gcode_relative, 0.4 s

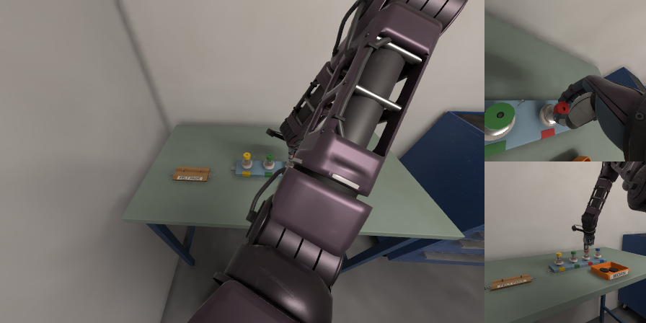R 132 -559 935, 0 -1 -100, -23 -97 1, 19, tips 13 22 105, 20 52 105, 5 54 106, -8 35 47, -18 35 43. Base. Head -61 46. Camera 90 -74 1371, 33 -61 -72, -88 -48 0

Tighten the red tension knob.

G91 G1 X0.0 Y0.0 Z-0.4 A0.1 B-0.4 C-47.2 S4.3
M100 (base) -0.1 -0.1 0.0
